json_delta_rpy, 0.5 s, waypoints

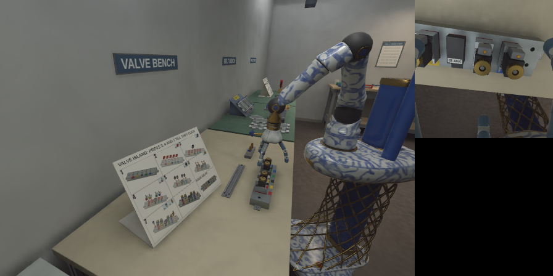R 433 21 126, 0 0 -100, -79 -61 0, 142, tips 0 -81 147, 71 41 147, -70 40 147. Base. Camera 834 800 565, -12 -92 -38, -99 13 1

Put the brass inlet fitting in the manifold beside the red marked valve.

{"arm": {"position": {"x": 0.6, "y": -33.3, "z": 7.5}, "rotation": {"roll": 0.1, "pitch": 0.0, "yaw": 11.6}, "grip": 0.75, "thumb": {"thumb_x": 0.0, "thumb_y": 16.7, "thumb_z": 0.1}, "index": {"index_x": -19.7, "index_y": -11.7, "index_z": 0.2}, "middle": {"middle_x": 19.9, "middle_y": -11.6, "middle_z": 0.3}}}
